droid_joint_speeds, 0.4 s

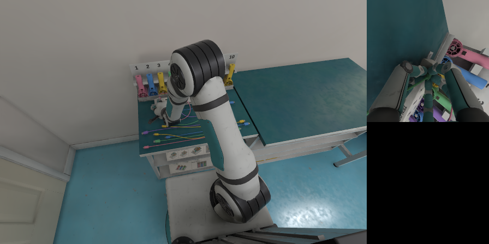R joints -23 38 125 9 -41 33, 639 215 35, 81 23 -53, 58 -44 69, 14, tips 0 -15 143, 14 -5 143, 8 12 143, -8 13 143, -13 -7 142. Torso joints 622. Base. Head -10 56. Camera 11 175 756, 55 -10 -83, -17 -99 0

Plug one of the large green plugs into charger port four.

[0.00, 0.00, 0.00, 0.00, 0.01, 0.00, 1.00, 0.000, 0.003, -0.002, -0.004, 0.002, -0.003, -0.001, -0.004, -0.003, 0.003, -0.005, -0.003, 0.003, 0.001, -0.002, 0.000, 0.000, 0.000, 0.000, 0.00, 0.00]
